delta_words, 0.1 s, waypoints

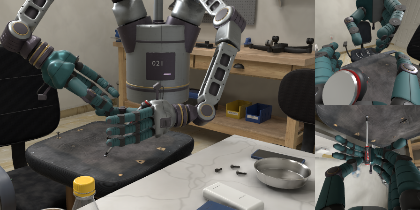R -170 305 1233, 77 62 11, -14 0 99, 42, tips 0 -36 231, 37 34 234, 0 34 234, -37 34 234. L -162 369 1230, -96 0 -29, -29 0 96, 202, tips 0 120 232, 37 -116 235, 0 -117 234, -37 -116 234. Camera 461, 0 25 97, 100 -1 0

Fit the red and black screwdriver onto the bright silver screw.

R right 12 down 9 away 1 ccw 1t500500500i500500500m500500500r500500500 L right 0 ccw 1t500501500i500499500m500499501r500500500
